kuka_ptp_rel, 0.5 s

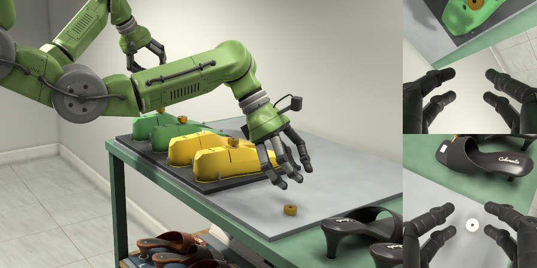R joints 13 -15 63 55 125 97 -70, 549 -411 97, 26 -49 -83, -89 -46 0, 40, tips 18 -28 147, 18 28 147, -18 28 147, -18 -28 147. L joints 8 0 39 93 137 123 95, 595 270 203, 53 7 -85, -71 58 -40, 39, tips 18 28 146, 18 -27 147, -18 -28 147, -18 28 146. Torso joints 793. Base. Camera -124 -1114 474, 52 80 -29, 84 -54 0

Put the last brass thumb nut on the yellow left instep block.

R: PTP_REL {A1 0.57, A2 1.49, A3 -3.08, A4 -1.32, A5 0.35, A6 -3.02, A7 3.40}
R: GRIP(39.3)
L: GRIP(39.8)
